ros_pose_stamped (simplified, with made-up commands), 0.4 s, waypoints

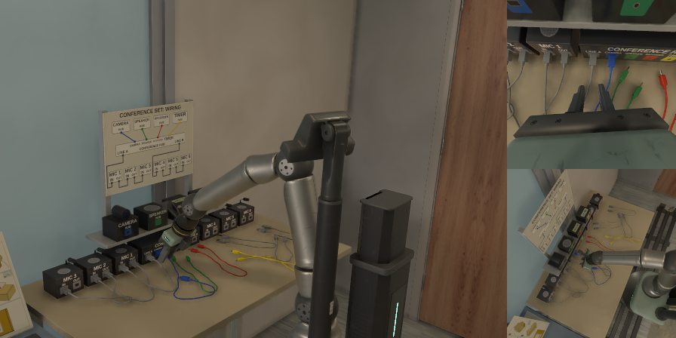R 555 80 52, 50 8 -86, 15 -99 0, 25. Base. Camera -650 1101 806, 62 -73 -28, -76 -65 4
pose: {position: {x: 0.5548, y: 0.0799, z: 0.0518}, orientation: {x: -0.963, y: -0.072, z: -0.261, w: 0.021}}
gripper: {position: 0.0249}
base: {forward: 0.0000, left: 0.0000, turn_left: 0.000}

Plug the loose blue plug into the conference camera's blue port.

pose: {position: {x: 0.4616, y: 0.0748, z: 0.0491}, orientation: {x: -0.947, y: -0.188, z: -0.255, w: 0.050}}
